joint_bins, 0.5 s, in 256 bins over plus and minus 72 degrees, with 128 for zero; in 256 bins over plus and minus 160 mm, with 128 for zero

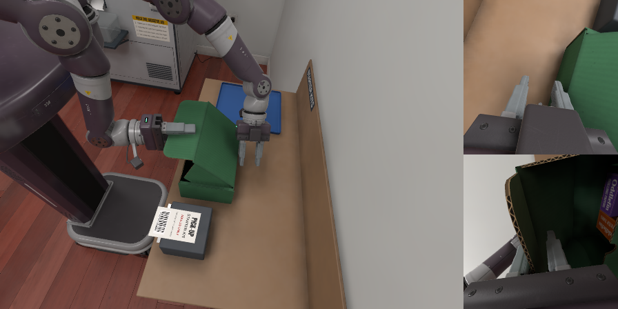R joints -40 37 84 70 28 -100 -85, 428 -13 180, 98 22 -1, -1 -1 -100, 23. L joints -8 77 14 46 -131 -44 72, 603 0 80, 10 -54 -84, -98 -19 1, 40. Torso joints 817. Base. Camera 546 -401 656, 0 58 -81, 98 14 10

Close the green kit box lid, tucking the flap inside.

128 128 128 128 128 128 128 184 128 128 128 128 128 128 128 108 128 128 128 128
